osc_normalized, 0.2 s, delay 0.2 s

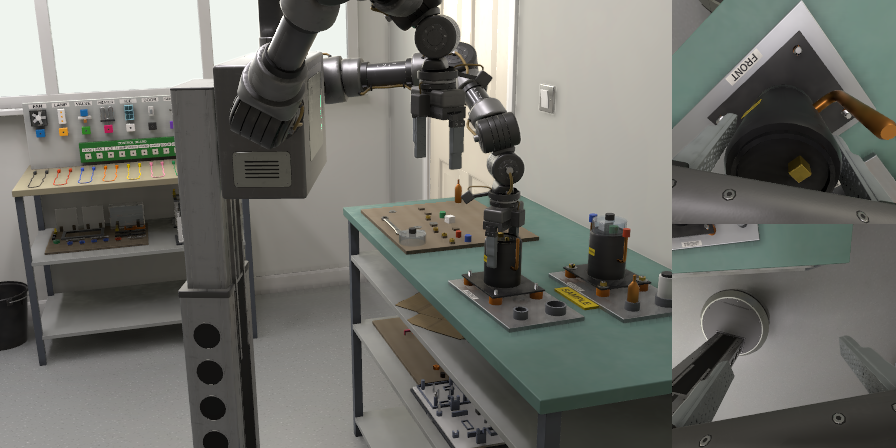R 389 -300 392, 0 0 -100, 50 -87 0, 110. L 545 35 93, 0 0 -100, 52 85 0, 94. Base. Camera 360 -1677 666, -11 95 -28, 99 10 -3

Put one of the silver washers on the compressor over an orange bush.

[0.000, 0.000, 0.000, 0.000, 0.000, 0.000, -1.00, 0.000, 0.073, 0.220, -0.003, -0.003, -0.028, 0.02, 0.000, 0.000, 0.000]
